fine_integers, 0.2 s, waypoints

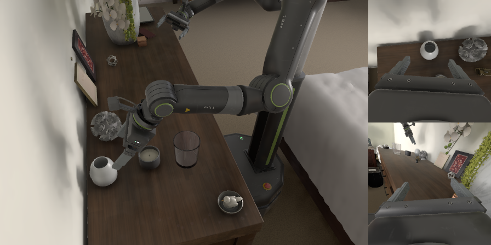R 351 -329 80, 62 78 -7, 76 -57 31, 110. L 643 403 137, 56 -11 -82, -19 -98 0, 101. Camera 600 920 725, -18 -69 -70, -97 24 1
35074,-32931,7954,-16797,-11758,-18268,11000,64268,40257,13681,29251,-2841,9261,10127

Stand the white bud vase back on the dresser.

done
